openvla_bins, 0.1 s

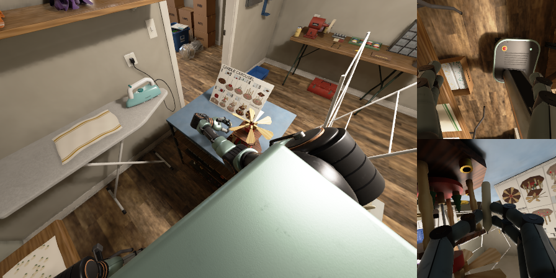R 132 -83 876, 80 4 60, -26 -88 41, 9, tips 0 -13 146, 12 13 147, -12 12 147. L -309 460 500, -4 59 81, 81 -46 37, 126, tips 0 75 145, 12 -74 147, -12 -74 147. Base. Camera 1598, 0 -57 -82

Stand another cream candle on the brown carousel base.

131 135 129 120 131 122 0 128 128 128 128 128 128 128 128 128 128 128 128 128 128 128 255 128 128 128 128 128 128 128 128 128 128 128 128
